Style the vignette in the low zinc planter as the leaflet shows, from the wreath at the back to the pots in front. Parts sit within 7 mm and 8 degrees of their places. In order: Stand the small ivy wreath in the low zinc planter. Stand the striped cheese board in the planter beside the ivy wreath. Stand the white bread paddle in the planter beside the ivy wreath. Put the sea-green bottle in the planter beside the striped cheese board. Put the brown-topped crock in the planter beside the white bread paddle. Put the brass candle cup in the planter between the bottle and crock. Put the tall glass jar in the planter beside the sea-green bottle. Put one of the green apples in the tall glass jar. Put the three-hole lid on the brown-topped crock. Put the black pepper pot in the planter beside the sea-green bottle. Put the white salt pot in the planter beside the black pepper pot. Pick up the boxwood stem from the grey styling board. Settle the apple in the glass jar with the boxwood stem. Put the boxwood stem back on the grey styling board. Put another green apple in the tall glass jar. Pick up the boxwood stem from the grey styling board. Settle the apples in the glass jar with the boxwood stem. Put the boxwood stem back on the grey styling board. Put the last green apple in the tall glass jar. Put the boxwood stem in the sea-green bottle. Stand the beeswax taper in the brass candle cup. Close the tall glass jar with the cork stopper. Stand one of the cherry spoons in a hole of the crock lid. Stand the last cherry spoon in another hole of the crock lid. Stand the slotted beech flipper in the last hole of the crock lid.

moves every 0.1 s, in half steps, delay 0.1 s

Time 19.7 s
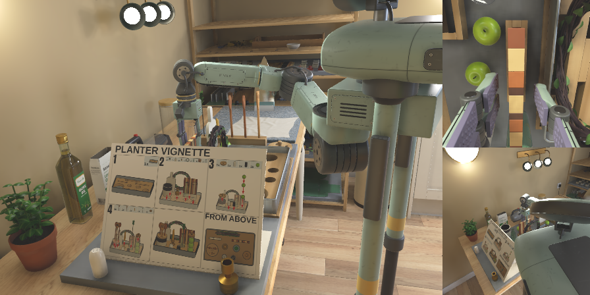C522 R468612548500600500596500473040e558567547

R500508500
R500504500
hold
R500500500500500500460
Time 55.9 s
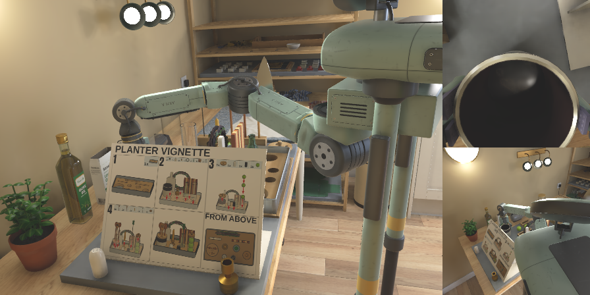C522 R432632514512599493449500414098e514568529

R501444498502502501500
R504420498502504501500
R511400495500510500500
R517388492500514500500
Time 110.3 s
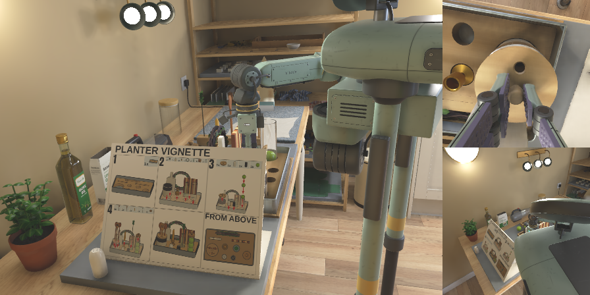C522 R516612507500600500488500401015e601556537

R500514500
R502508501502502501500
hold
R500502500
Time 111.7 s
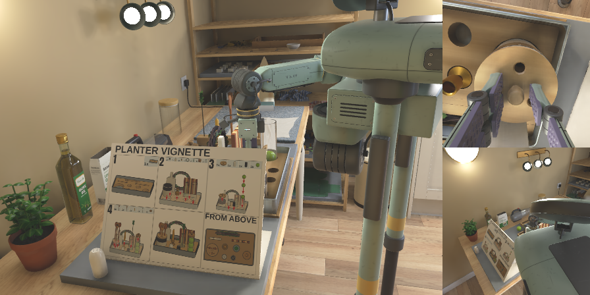C522 R516615507499600500487500401031e601557537

R500474500
R500452500
R497432498499502497526
R484418499499508497500
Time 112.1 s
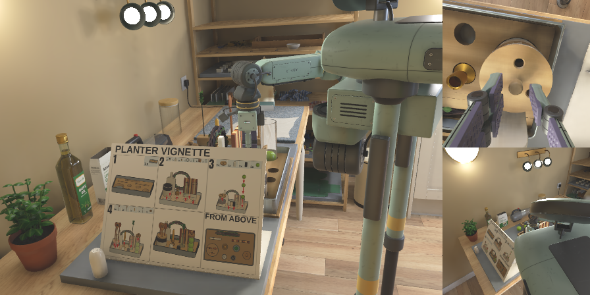C522 R516608507499600500487500401031e601555537

R469414499499516494500e448472506
R452426497498522492500e425472513
R436446496498526492500e410474513
R416466497498530492500e392482515
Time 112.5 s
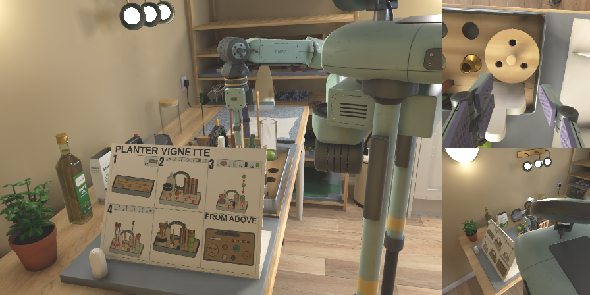C522 R508591507504600499475500403056e592548537

R400482496497534491500e375498518
R391500495497536491500e375496508
R390510497496536492500e379508502
R390514499496536492500e385522500
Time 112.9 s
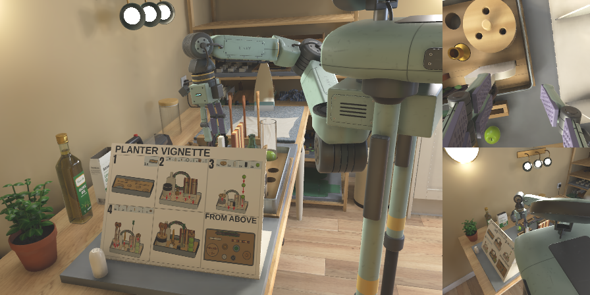C522 R487588506510599495452501412057e567546539

R391520505494534494500e395522493
R390524511494536494500e400514484
R395528514494536494500
R397532518493536496500
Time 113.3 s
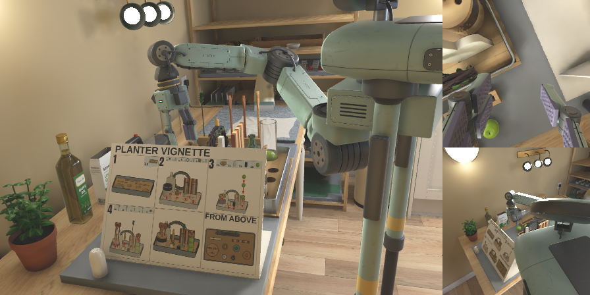C522 R464592507515598487431501427057e544550537

R395540522493536496500
R397544514491536496500
R401548502491536496500
R407552482492536497500
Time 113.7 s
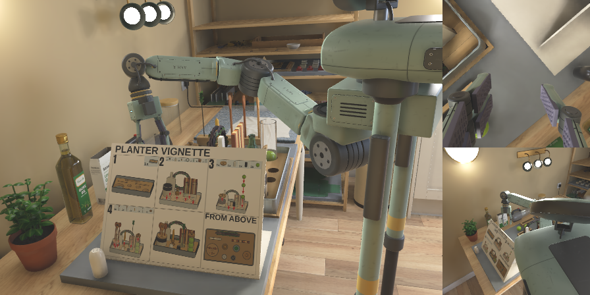C522 R442600509515596476415501448057e524556531

R413552462492536497500
R419552442491538499500
R428550431490536501500
R440548431493530500500
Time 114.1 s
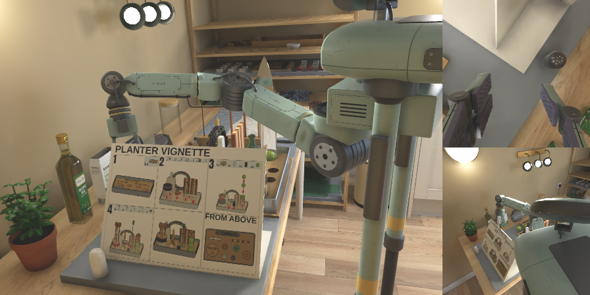C522 R425611500510594467404501472057e509564523

R450542438494522501500
R458534448496512502500
R468528462497506501500
R479520474
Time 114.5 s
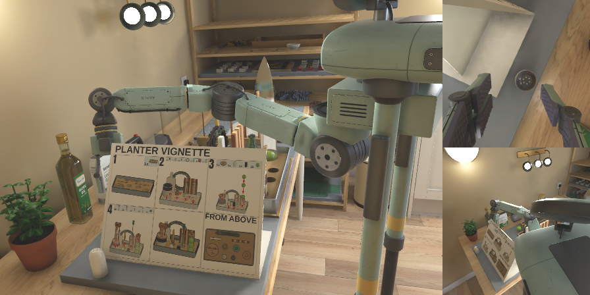C522 R415618487506592462401500485057e502569518

R487514484
hold
R499502497
hold
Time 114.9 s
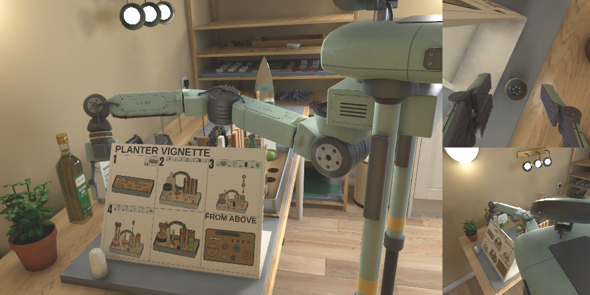C522 R412621484506592462401500486057e499571515

R500500500
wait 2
R500510500
R500520500
R499536502
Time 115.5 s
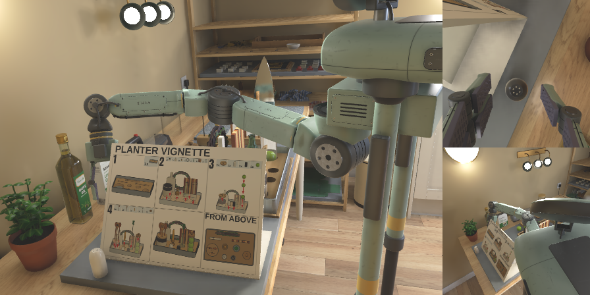C522 R412622484506592462401500486057e499572515

R499548502
R499552502
R500546500
R500532500
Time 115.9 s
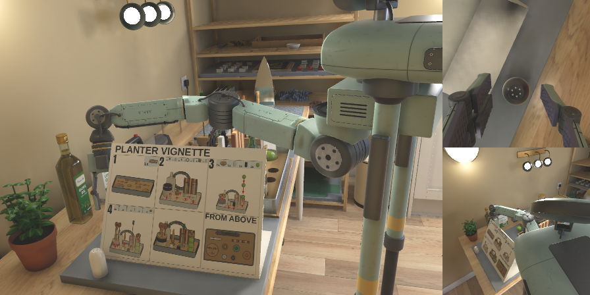C522 R412631485506592462401500486057e499576516

R498520499
R500508500
hold
hold
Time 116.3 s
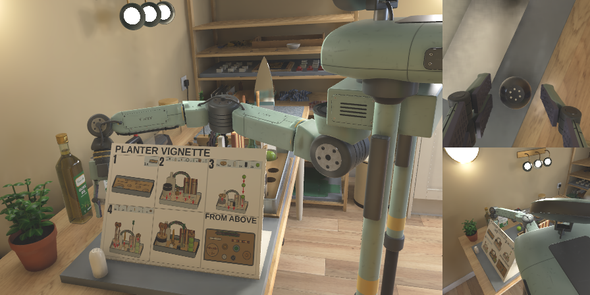C522 R412636484506592462401500486057e499578516

R500500500499500502465
hold
R500500500500500500500
hold
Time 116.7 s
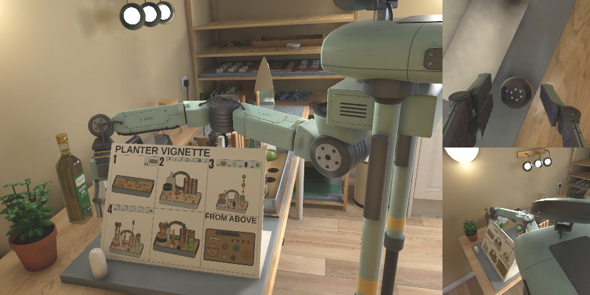C522 R412636484505592461401500486053e499578517

hold
hold
hold
hold
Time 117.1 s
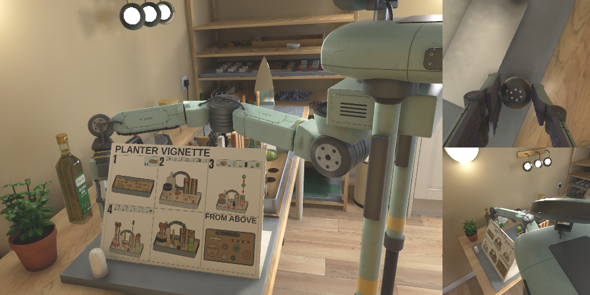C522 R412636484505592461401500486035e499578517

hold
hold
hold
hold
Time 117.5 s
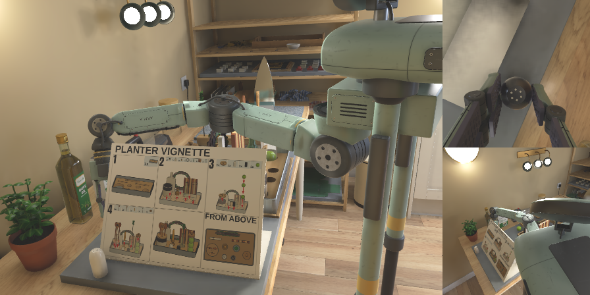C522 R412636484505592461401500486034e499578517

R500488500
R500472500
R501448503500496500500
R503426507499494502500
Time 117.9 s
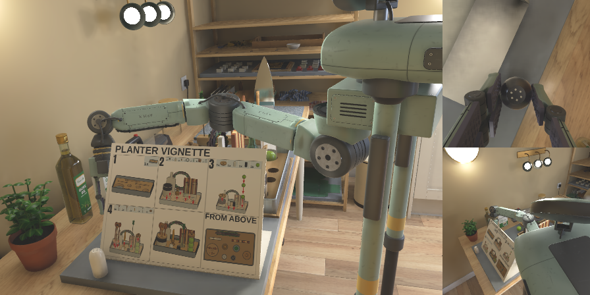C522 R412632485505592461401500486034e499577517

R506408516498486503500
R513404530497478505500
R521412545496470507500
R525428560497466508500
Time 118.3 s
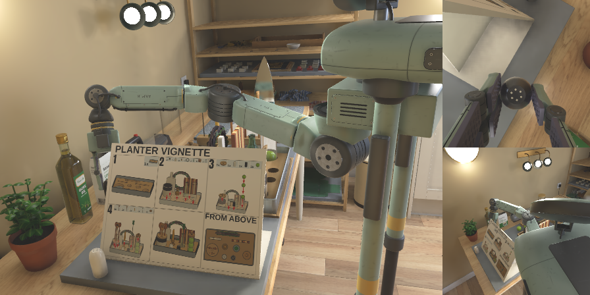C522 R414613489507592461404496474034e499570515

R531450573496464509500
R537468582498464511500
R542480585497464512500
R548488580497466512500
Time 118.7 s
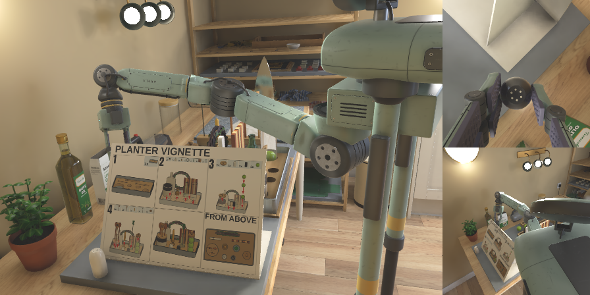C522 R421603505510591461414488450034e502566516

R560492561498468513500
R572490540498468513500
R582486514498468513500
R591484493498464513500
